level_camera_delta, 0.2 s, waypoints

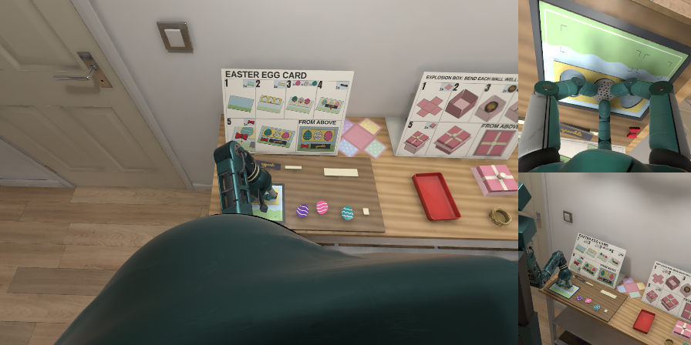R -10 792 328, 0 100 -1, -97 0 26, 22, tips 0 -20 136, 16 9 137, -17 10 136. Base. Camera 811, 0 88 47, 100 0 0

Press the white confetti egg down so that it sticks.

R500503499500500500498t500500499i497499498m502499499 B500500500
